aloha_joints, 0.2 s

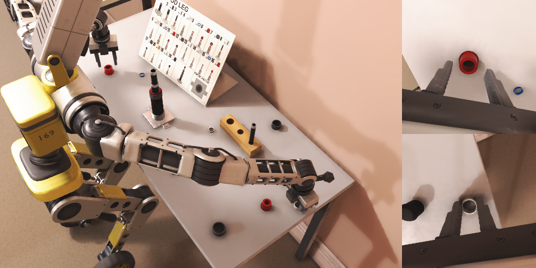R joints 88 56 -120 36 -61 63 -17, 507 -588 17, 15 -2 -99, -13 -99 0, 25. L joints 97 88 -112 132 -99 79 -68, 293 334 52, -1 0 -100, 92 -39 -1, 55. Torso joints 270. Base. Camera -117 -929 1186, 35 51 -78, 82 -57 0
[1.695, 1.530, -1.953, 2.299, -1.736, 1.385, -1.191, 0.50, 1.543, 0.972, -2.103, 0.634, -1.071, 1.098, -0.298, 0.23, 0.270, 0.000, 0.000, 0.000]

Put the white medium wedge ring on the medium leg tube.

[1.695, 1.530, -1.953, 2.299, -1.736, 1.384, -1.191, 0.50, 1.655, 1.018, -2.125, 0.735, -1.136, 1.146, -0.235, 0.14, 0.270, 0.000, 0.000, 0.000]
